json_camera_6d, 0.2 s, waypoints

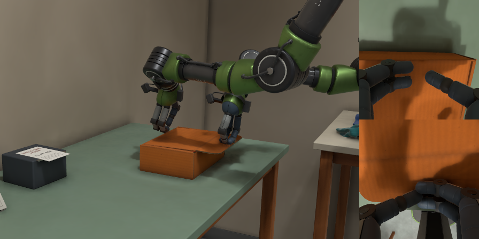R 126 68 1412, -21 97 14, 39 -5 92, 0, tips 0 -4 129, 12 4 130, -12 4 130. L -41 26 1500, -9 88 46, 44 -38 81, 16, tips 0 17 129, 12 -16 131, -12 -16 131. Base. Camera 455, 3 -97 -22
{"right": {"position": [0.126, 0.068, 1.412], "rotation": [-0.898, -0.246, 0.364, 0.388, -0.054, 0.920], "gripper": 0.000, "thumb": [0.000, -0.004, 0.129], "index": [0.012, 0.004, 0.130], "middle": [-0.012, 0.004, 0.130]}, "left": {"position": [-0.041, 0.026, 1.500], "rotation": [-0.891, -0.282, 0.356, 0.444, -0.381, 0.811], "gripper": 0.016, "thumb": [0.000, 0.017, 0.129], "index": [0.012, -0.016, 0.131], "middle": [-0.012, -0.016, 0.131]}, "base": [0.000, 0.000, 0.000]}

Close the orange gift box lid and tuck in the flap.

{"right": {"position": [0.126, 0.069, 1.412], "rotation": [-0.898, -0.246, 0.364, 0.388, -0.054, 0.920], "gripper": 0.000, "thumb": [0.000, -0.004, 0.128], "index": [0.012, 0.004, 0.130], "middle": [-0.012, 0.004, 0.130]}, "left": {"position": [-0.040, 0.036, 1.501], "rotation": [-0.891, -0.282, 0.356, 0.444, -0.381, 0.811], "gripper": 0.006, "thumb": [0.000, 0.012, 0.129], "index": [0.012, -0.011, 0.131], "middle": [-0.012, -0.011, 0.131]}, "base": [0.000, 0.000, 0.000]}
